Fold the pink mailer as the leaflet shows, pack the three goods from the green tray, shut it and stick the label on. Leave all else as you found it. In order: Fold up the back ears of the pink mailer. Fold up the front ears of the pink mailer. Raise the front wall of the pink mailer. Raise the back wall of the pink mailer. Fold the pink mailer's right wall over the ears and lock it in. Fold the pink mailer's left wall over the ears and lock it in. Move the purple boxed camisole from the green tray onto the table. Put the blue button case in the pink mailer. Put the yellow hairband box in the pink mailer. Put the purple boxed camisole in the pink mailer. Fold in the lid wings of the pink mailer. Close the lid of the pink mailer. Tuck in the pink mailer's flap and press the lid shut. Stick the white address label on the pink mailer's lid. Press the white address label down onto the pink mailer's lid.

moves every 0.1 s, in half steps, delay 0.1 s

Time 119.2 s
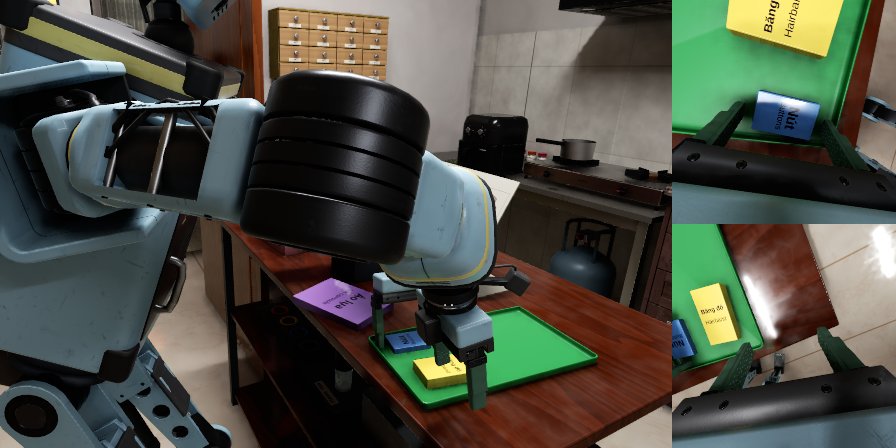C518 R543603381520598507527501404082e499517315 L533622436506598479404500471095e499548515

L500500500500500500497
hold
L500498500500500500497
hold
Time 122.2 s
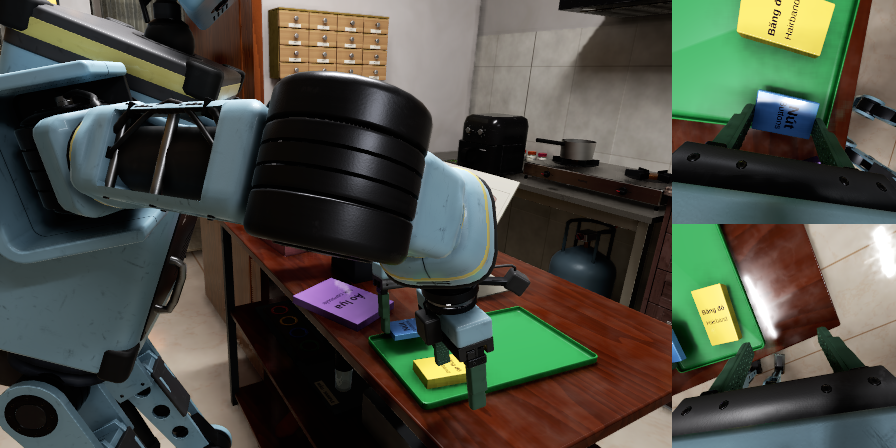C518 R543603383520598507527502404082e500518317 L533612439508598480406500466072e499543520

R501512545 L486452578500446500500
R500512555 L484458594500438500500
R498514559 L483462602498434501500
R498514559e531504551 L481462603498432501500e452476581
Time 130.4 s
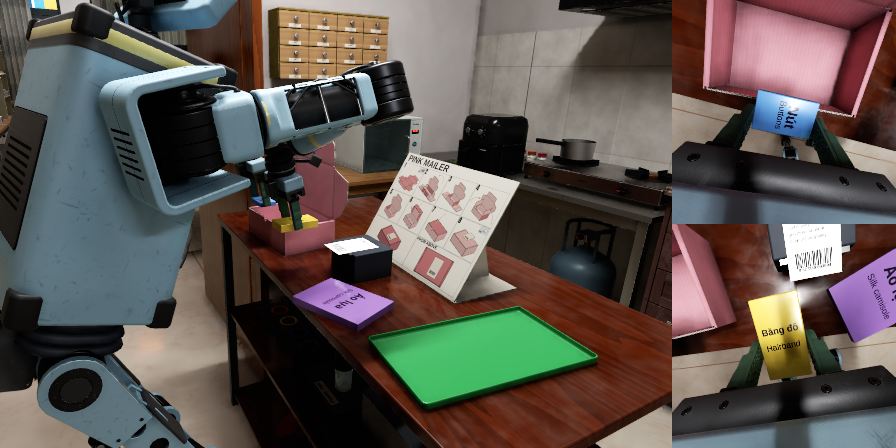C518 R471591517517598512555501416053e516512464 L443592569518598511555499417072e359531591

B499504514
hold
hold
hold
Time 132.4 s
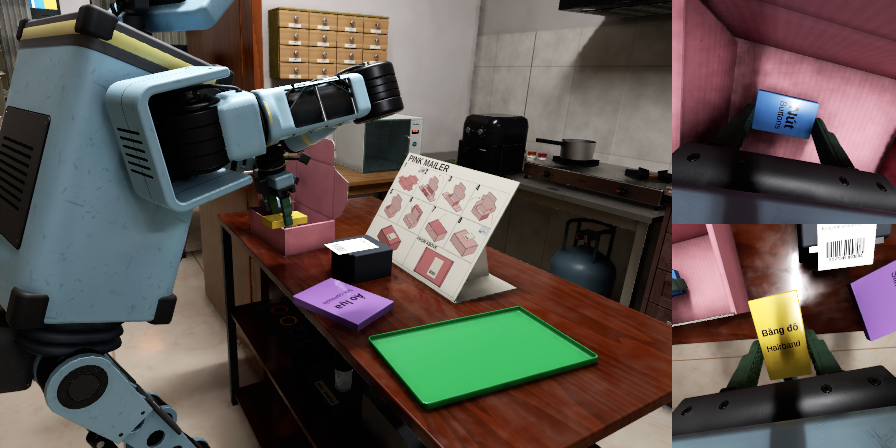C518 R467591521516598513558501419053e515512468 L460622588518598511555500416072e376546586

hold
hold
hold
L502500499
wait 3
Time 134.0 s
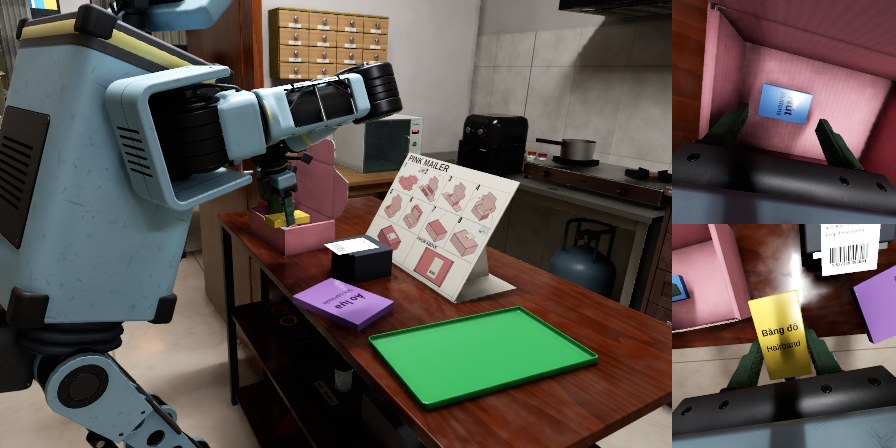C518 R469592525516598512556501417053e514513470 L458608587518598512555500416086e371538589

R505504559 L468436509
R500508577 L458462520
R497506590 L453478530
R495508599 L451488534
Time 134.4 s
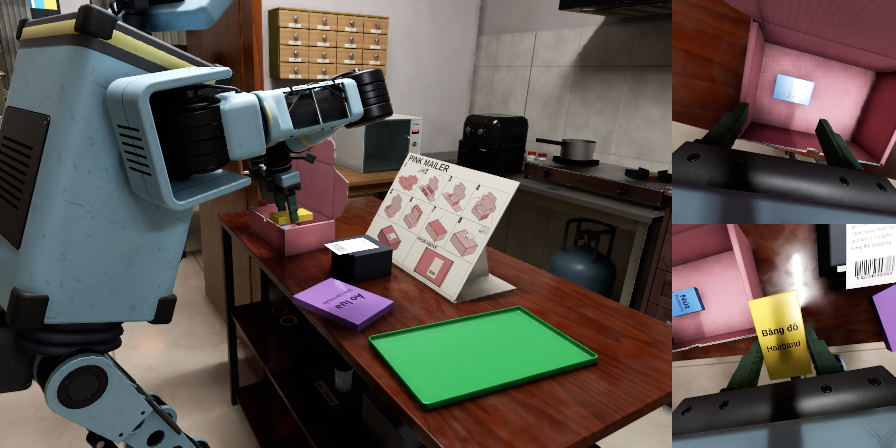C518 R470593539516598512555501417053e508516478 L450596589518598512555500416086e362533591

R496512600 L451492534
R498518597e439526554 L455494529
R503530586 L461496525
R507548569 L475496516
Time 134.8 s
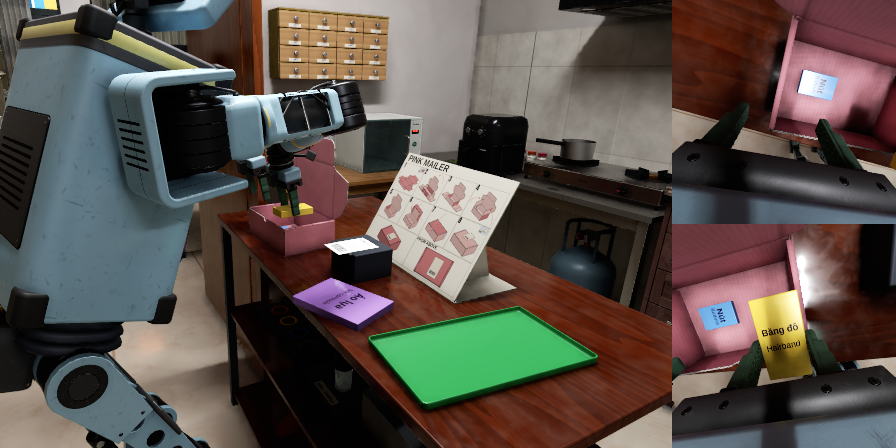C518 R469596559516598511555500417053e495523489 L440595596518598512555500416086e352532591

R512568547 L488498510
R511580528
R509582513
R503572505e480540506
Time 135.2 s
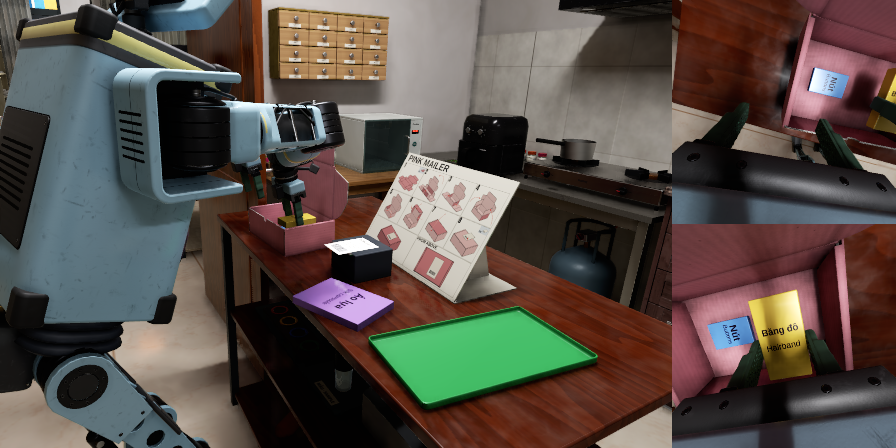C518 R471611568516598511555501417053e488535493 L437594598518598511555500416086e350532591

R501556502
R502536499502502499500
hold
R500502500
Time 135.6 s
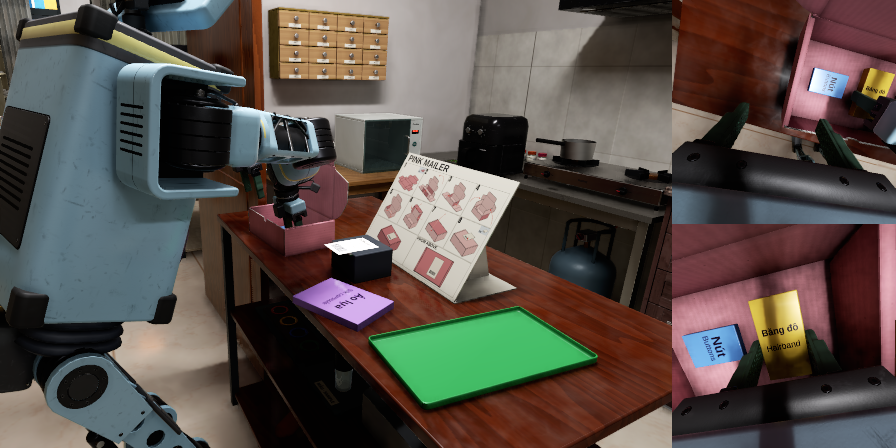C518 R471621569517598512555501416053e486540494 L437594598518598512555500416086e350532591

hold
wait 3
R498500501
R498500501500498500514
hold
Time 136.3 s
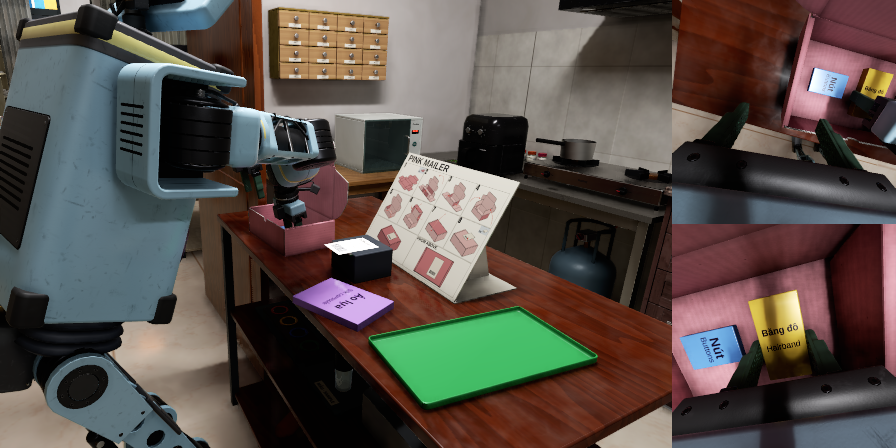C518 R471621569517598512555501416053e485540494 L438594598518598512555500416086e350532591

R497492499
R492454495
R488414489 L499500498
R490400480e531430489 L501500494
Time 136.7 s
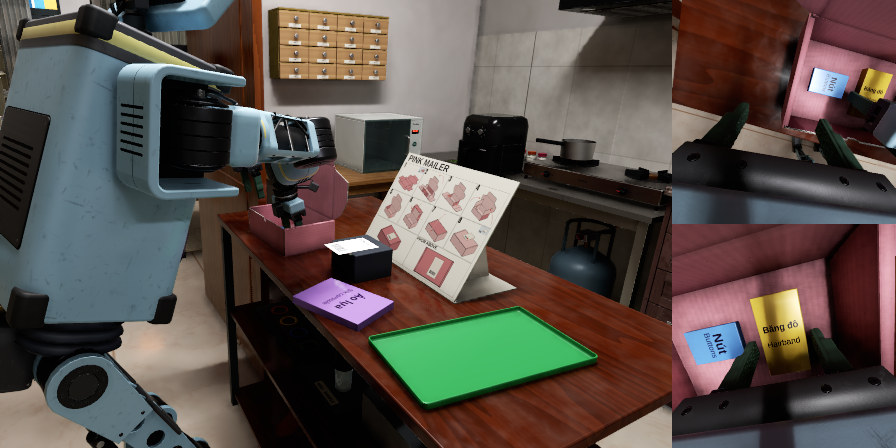C518 R470615568517598513556501417067e489534493 L438594598518598512555500416086e350532591

R496412472e534434483 L502500489
R515438457498498501500e549450468 L507502474498498501500
R534466438498494504497e564466456 L512506459497494502497
R553486423498492504500 L519506445496492500500
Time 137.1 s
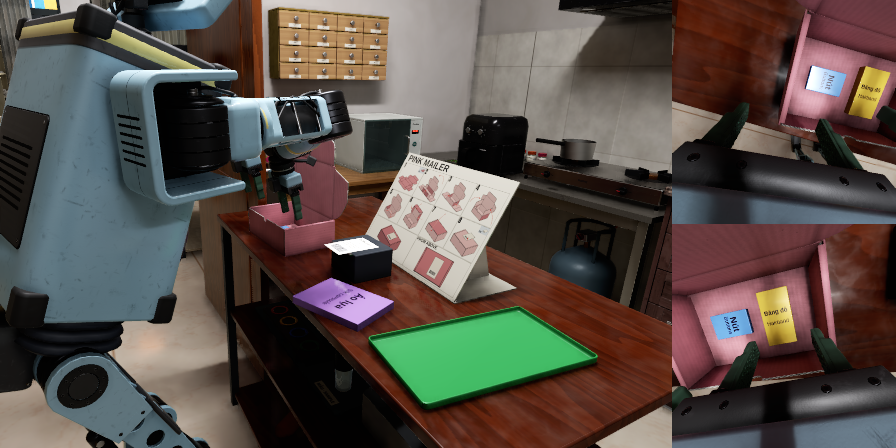C518 R471599561516598512557501418067e499522486 L438595594518598511556499417086e352533591

R561500413498492504500 L523504435496494500500e532500501
R563504409498492504500 L525506429497494502497e539500501
R559504407498492504497 L529508427497494502500e547504498
R559502407498492504500 L531510423495494503497
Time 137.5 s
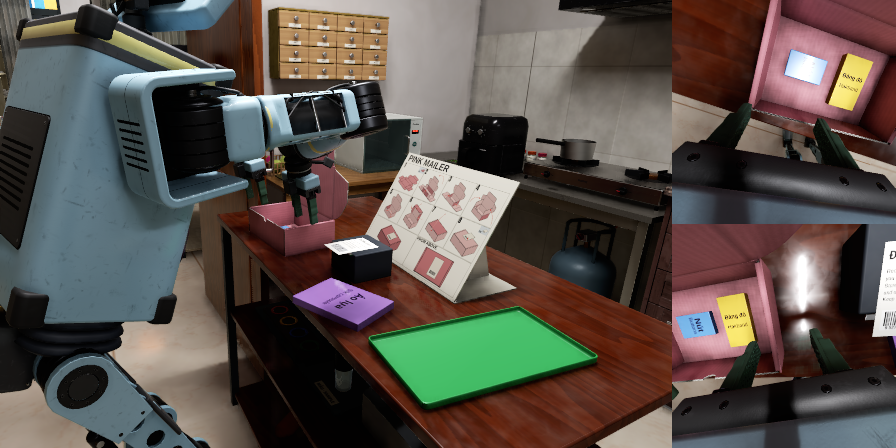C518 R484598542513598512561502421061e515519469 L443596580516598509560498420080e360533591

R559500407498492504497 L533510419497492502500
R557504404498492504500e548492405 L537512414497492502497
R555502405498494504497e542488399 L541512409497494502500
R552500404497494502500e535494396 L545512407497494502497
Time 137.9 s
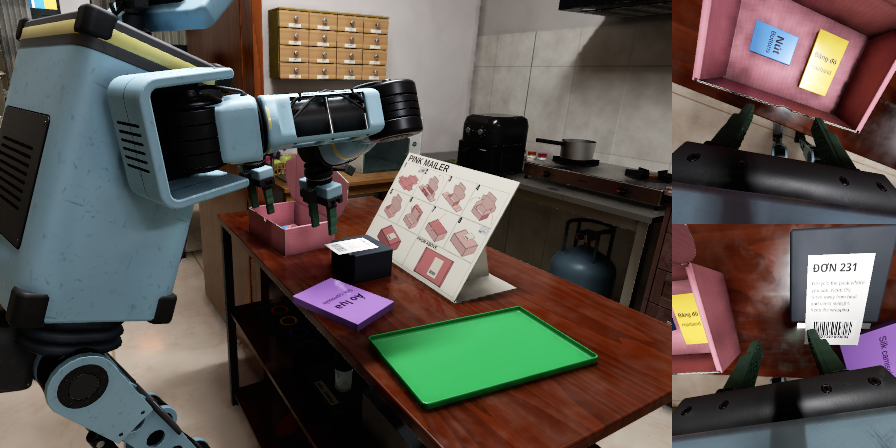C518 R496598521509599512566503425055e526518448 L451598562514599507565497424074e374536588

R551502405497492502497e526498397 L545514404497494502500
R551504405497492502500e520500394 L547514403497492502497
R551506405497494502497e513502391 L548516402497492502500
R548510405497494502500e505506394 L547516400498494504497
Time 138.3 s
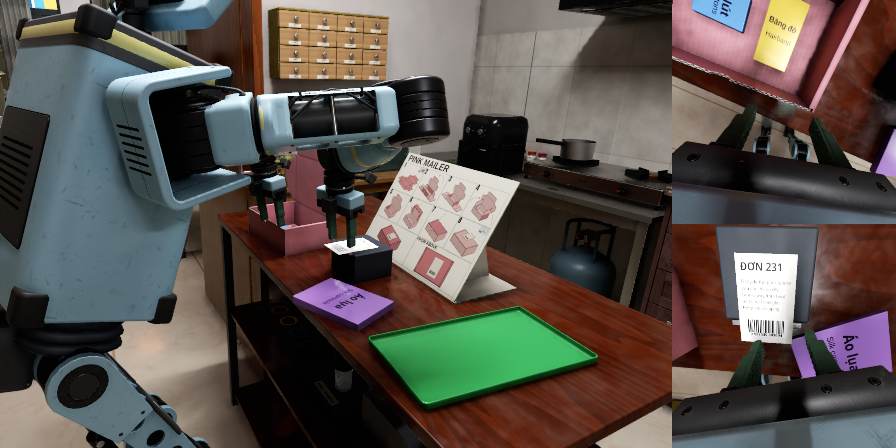C518 R507599501507599511570503429049e531518424 L460601541511599506569497427068e393540581

R546512406497494502497e498508394 L547514403498494504500
R548516405496494500500e490514397 L547516403498492504497e582514440
R548520405494494502500e484516398 L547514403499492503500e578512433
R548524405494494502500e477518403 L546512401499494503497e573514429
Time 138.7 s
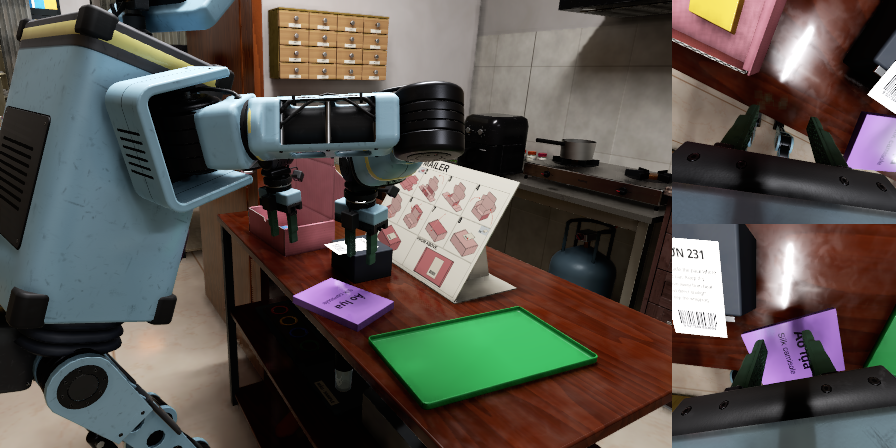C518 R517602480505599509573502432046e529520402 L470605520508600505573498431062e411544568

R547530403496494500497e472522406 L544516402498494504500e568516425
R548530405496494500500e466528407 L543516405498492504497
R545528411496494500497 L539512413498492504500
R528518444 L525508446498496501497
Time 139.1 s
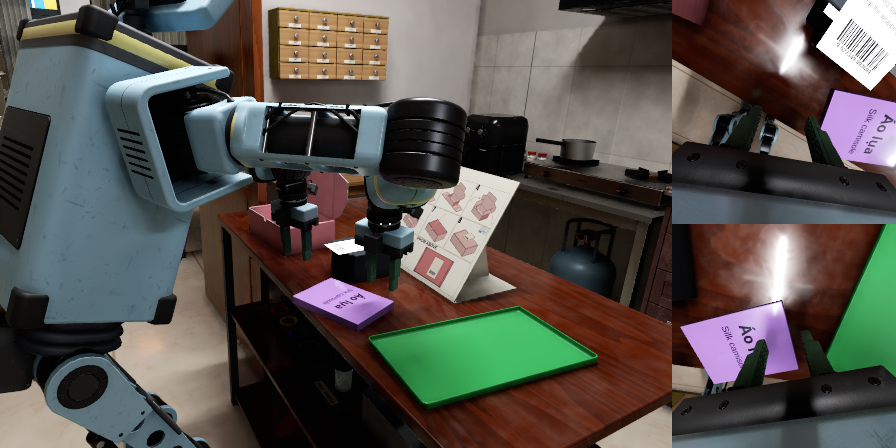C518 R527608459503600505576501435040e522526382 L479608499504600504576500435056e425547551

R510508482 L508502483
R501500502 L499500503499500498497
hold
L500500500500500500497
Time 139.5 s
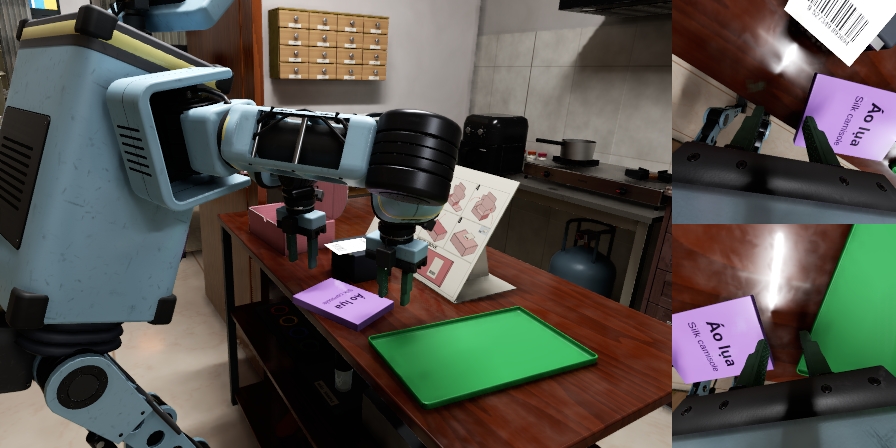C518 R529609455503600505577501436040e521526380 L481608495504600504577499436050e426547549

R500500500500500500497
R500500500 L500500500500500500497
R502500499
R502500499 L500500500500500500497
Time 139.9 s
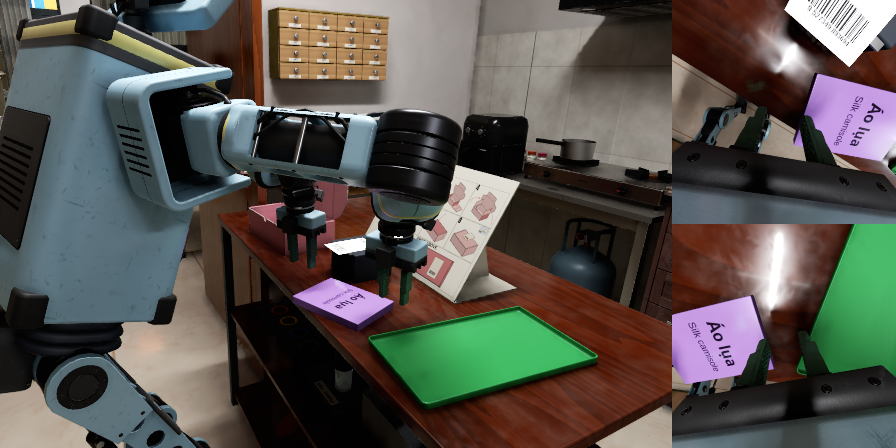C518 R529609455503600505577501436037e521526380 L481608495504600504577499436044e426547549

hold
L500500500500500500497
hold
hold
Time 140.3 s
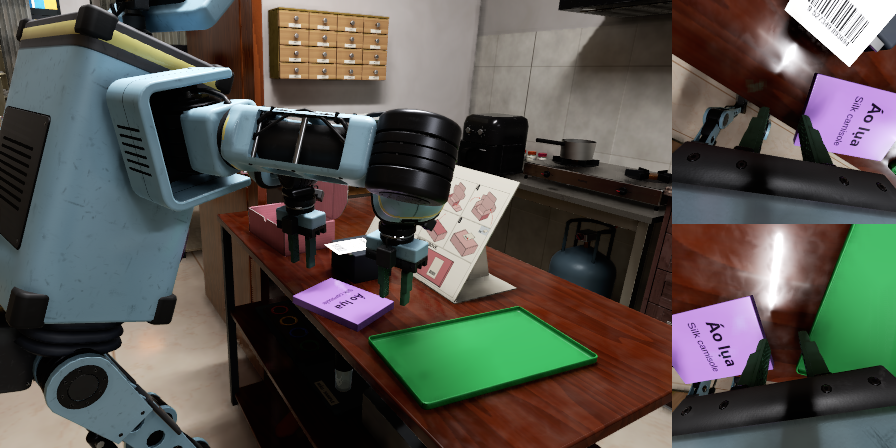C518 R530609454503600505577501436037e521526380 L481608495504600504577499436038e426547549

hold
R499528498 L496532498
R498554497 L494560494
R495556496 L497562492
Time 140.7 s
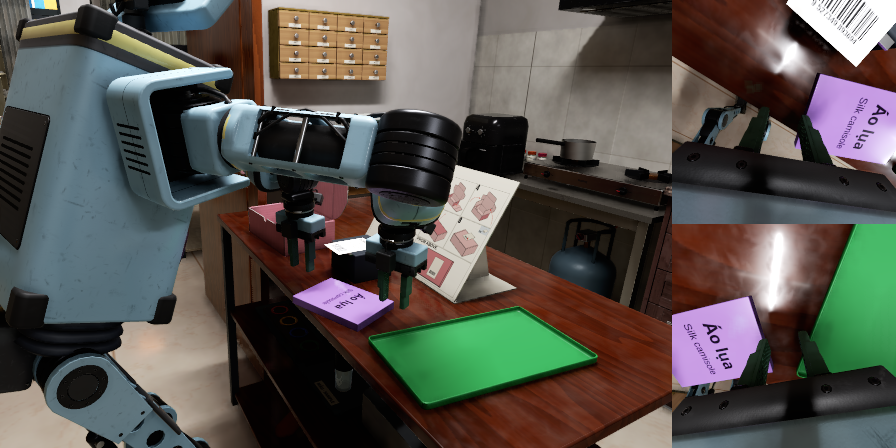C518 R529615454503600504577501436037e522527382 L481615494504600504577499436038e425551548

R492540503 L503544493
R490524507 L508526490
R489512509 L511514491
R492504505e500508504 L507506493
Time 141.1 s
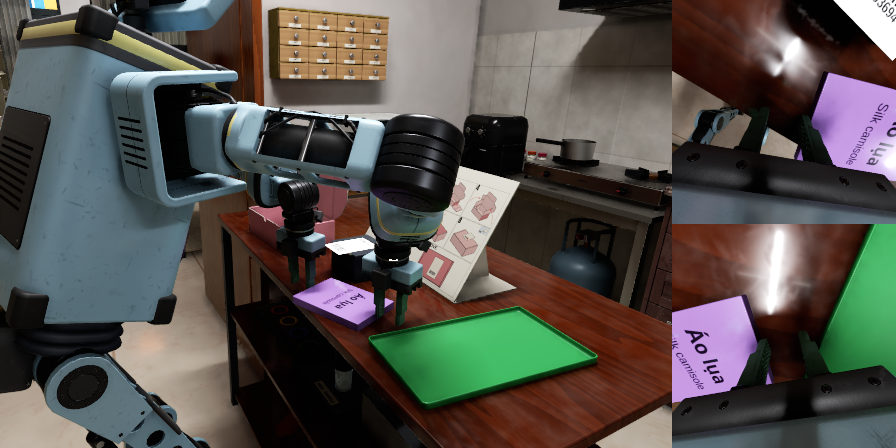C518 R528621455503600504577500436036e523529385 L482621492504600504577499436037e426554545

R495502503
hold
hold
R494472502 L502472496
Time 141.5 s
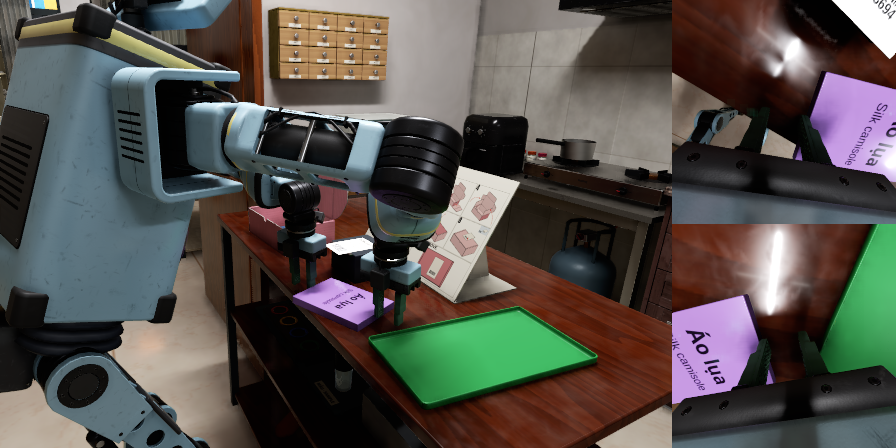C518 R528621455504600504577500436036e523529385 L482621492504600504577499436037e425554544

R490438499 L500438493e511466510
R487414499501498502500 L496414491e510454512
R481414500 L490412492e505456516
R475418516501500502500 L486416511
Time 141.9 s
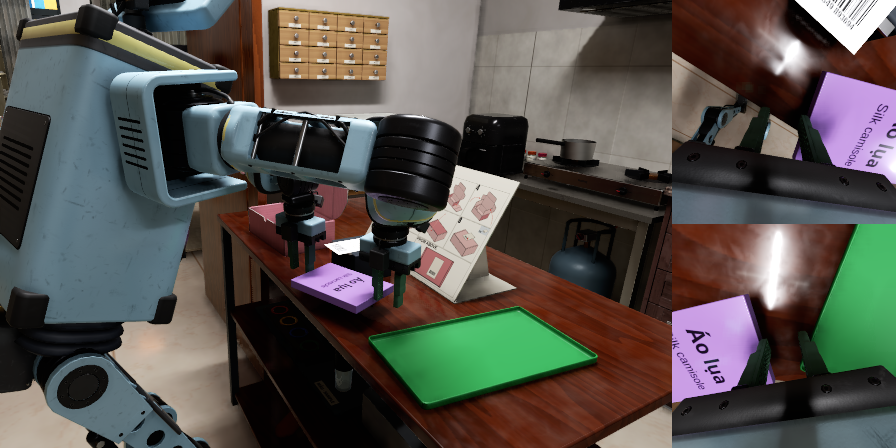C518 R525604454503600504577500436036e520527379 L480604492504600505577500436037e427546547

R469432537501502502500 L482432535497504499500
R462452563501504502500 L476452563497506499500
R458472582501506502500 L473470584499506498500
R454486591502508503500e537480602 L472484597499508498500
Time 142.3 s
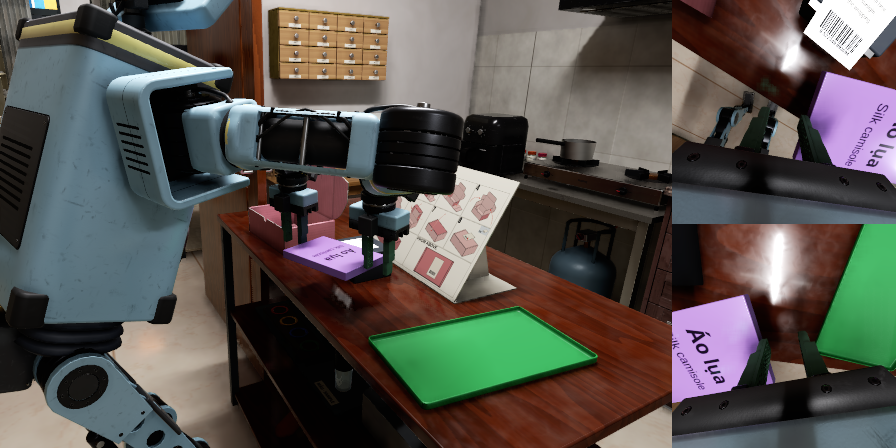C518 R519596465504600504575499433036e525524388 L475596504504600505575500434037e420541559

R455492589502508503500 L473492594497508499500
R469496558 L483496559
R486498523 L495498518499502498500
hold
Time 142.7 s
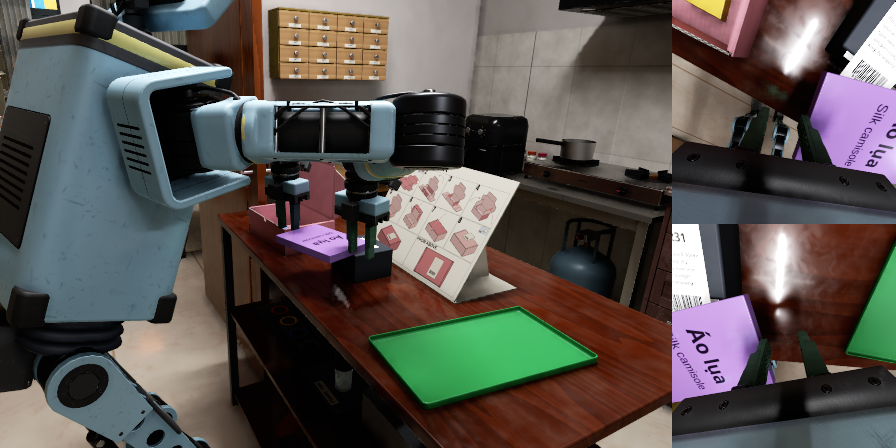C518 R514595478504600503572500431036e529522402 L471595518504600504572500431037e412541568

hold
hold
hold
R495498503
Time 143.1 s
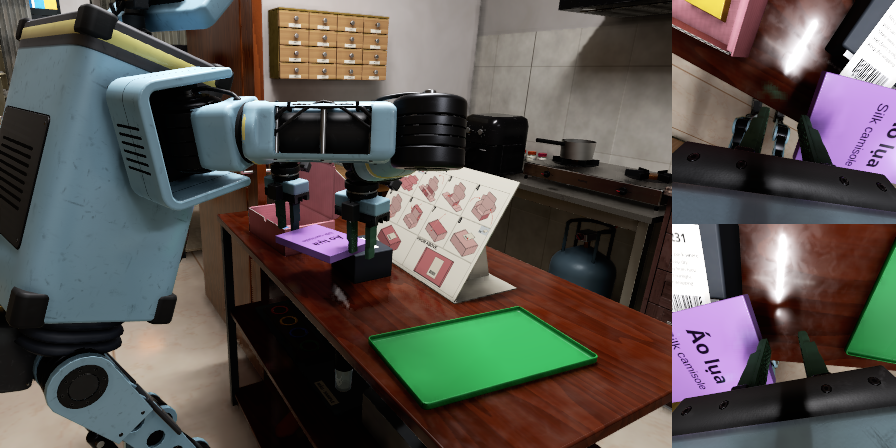C518 R514595477503600504572500431036e529522402 L471596518504600504572500431037e412541568

hold
R486498526501502502500 L497498521499502498500
R470498560501504502500 L484498560499506498500e459490536
R458498587501506502500 L475498590497508499500e440486551
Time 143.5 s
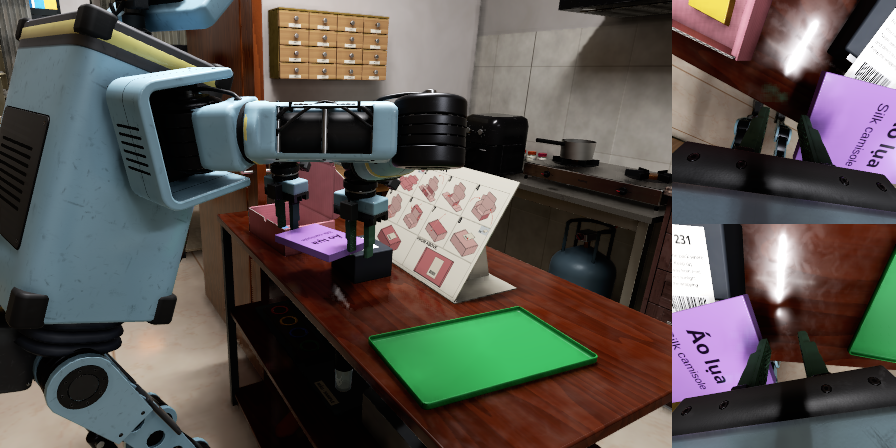C518 R512595482504600504571500429036e530521409 L470596524504600504571501430037e408540572

R455498593501506502500 L472498597497508499500
R456498590501506502500 L473498594499508498500
R458496589503506501500e491494604 L472496592499508498500
R456498590503508501500e486494600 L473498594499508498500
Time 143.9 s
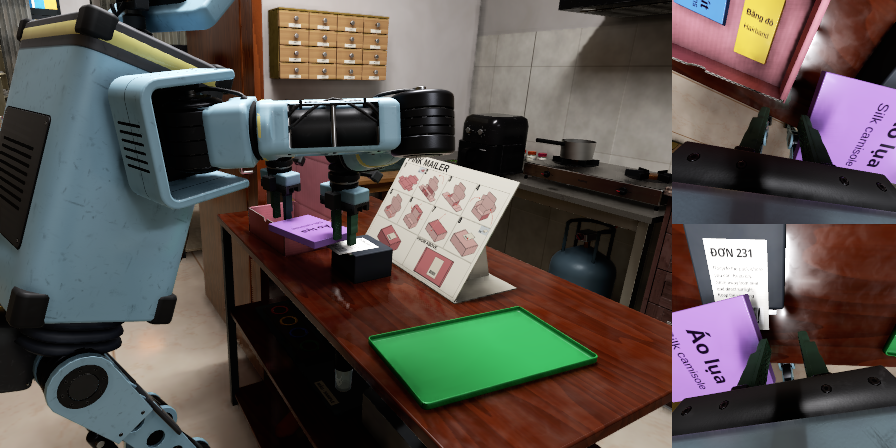C518 R503595501504600503567500426036e530521431 L463596545504600504567500426038e394538581

R454498591501508502500e480500598 L471500595499508498500
R454500591501506502500e475504595 L471500595499508498500
R457496592503506501500e469504592 L474498596499506498500
R457496592503508501500e464504588 L474496596499506498500
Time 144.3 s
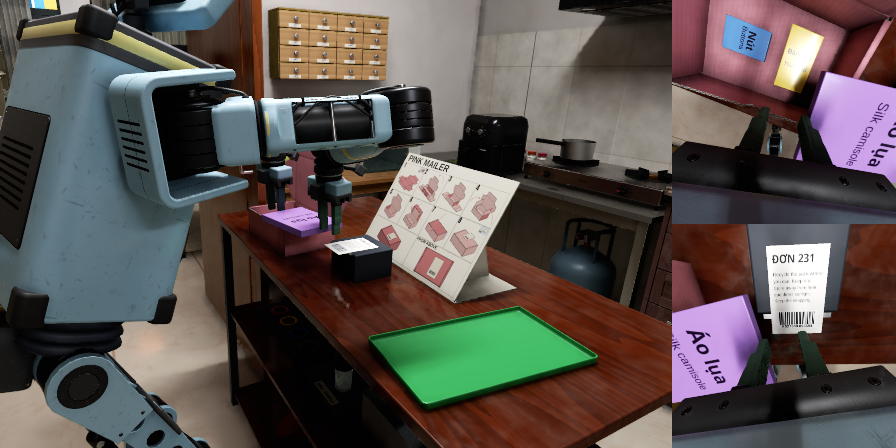C518 R495595520504600503563500422036e525521451 L457596565504600503563500422038e381537587

R455498593501508502500e458508587 L473498594500508500500
R455498593501506502500e453508585 L471498595500508500500
R455498593503506501500e450508580 L473498594499508498500
R455498593503508501500e443510577 L473498594499508498500
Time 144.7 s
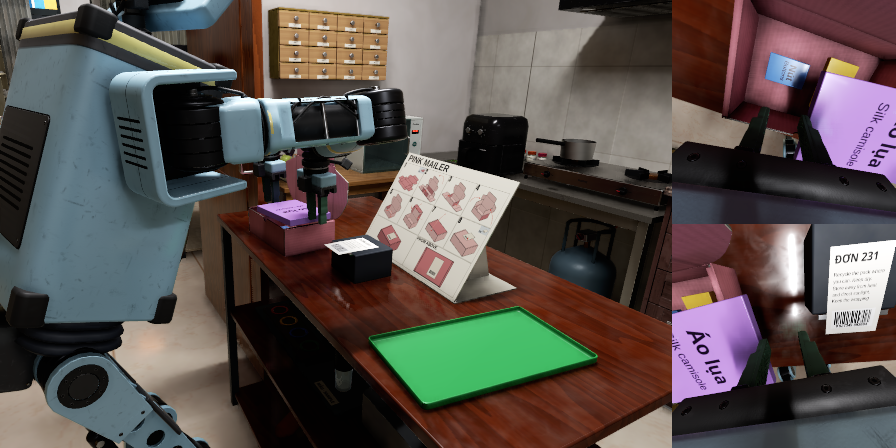C518 R486595539504600502558499419036e516523469 L451596586504600503559500419038e372536589

R455496593503508501500e436512575 L474498596499508498500
R466496569e449508554 L482496571499506498500
R483500532 L491500530
R495498508
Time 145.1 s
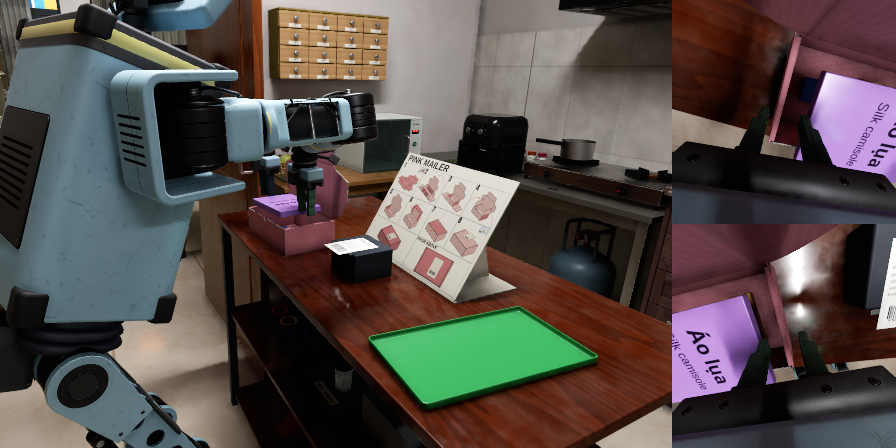C518 R480595553504600502555499417037e506525481 L447596601505600502556499417038e368535590

L504496495
hold
hold
R498498504
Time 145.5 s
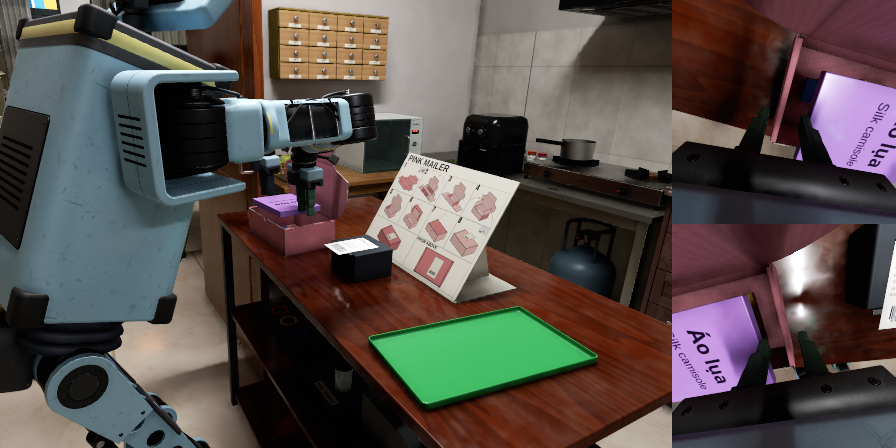C518 R480595552504600503555500417036e506525480 L447596601505600503556500417038e368535590

hold
R500500504501500502500 L505498497
R510506512 L513504506
R517514520 L522514512
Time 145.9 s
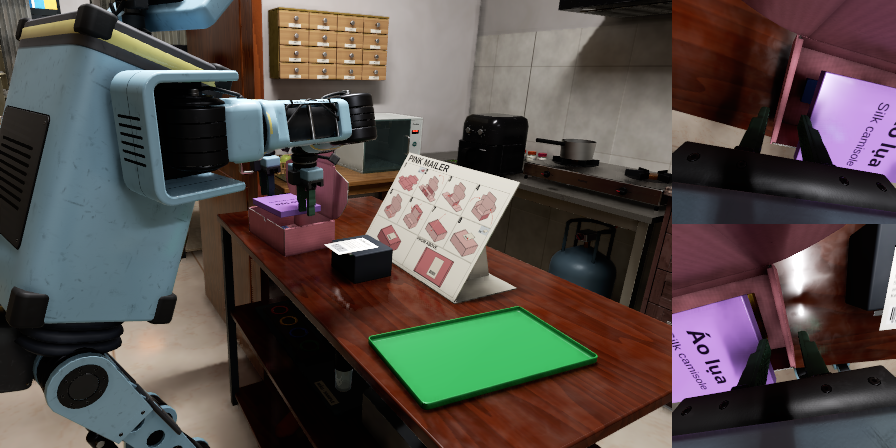C518 R481596553504600503555500417037e506525481 L448597602505600503556500417038e369535590

R519524521 L525524513
R515532516 L520532509
R509542511 L514542503
R503550508 L510548501
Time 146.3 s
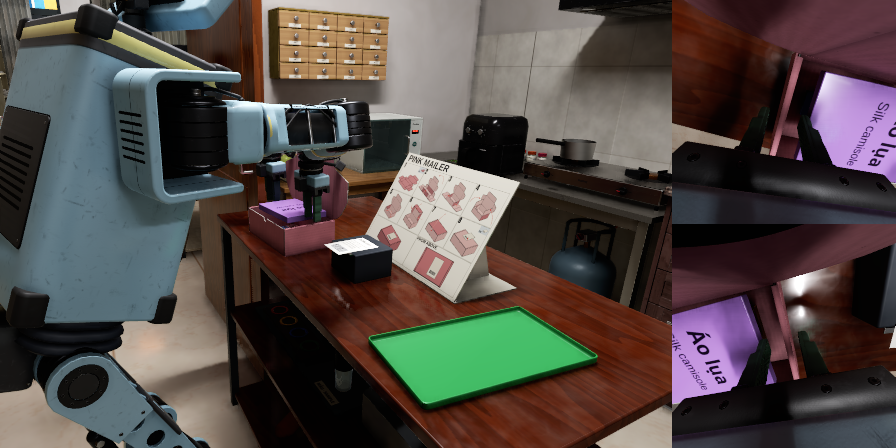C518 R485603556504600503555500417036e504530482 L452604604505600503556500417038e373539588

R499552506 L506552498
R498548504e492522505 L505550497
R498542504 L504544495
R498532504 L504532495
